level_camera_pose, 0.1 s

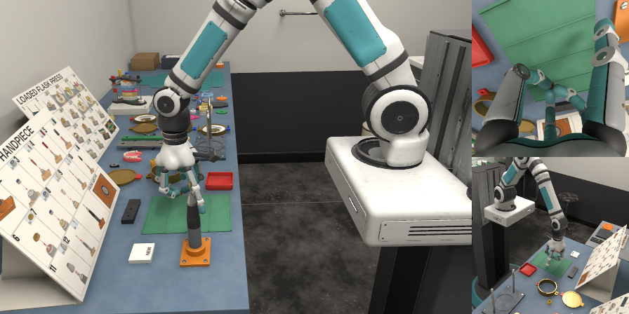R -151 504 819, 0 100 -1, -94 0 -35, 7, tips 0 -10 132, 96 -31 142, 8 10 132, -7 10 132, -90 -29 145. Base. Camera 558, -1 44 90, 100 1 0
R462626455500600499406500465007t500500500i500500500m500500500r500500500l500500500 B500500500

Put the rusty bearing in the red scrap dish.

R470625466500600500411500455000t500514486i497501502m491488488r510488487l501500500
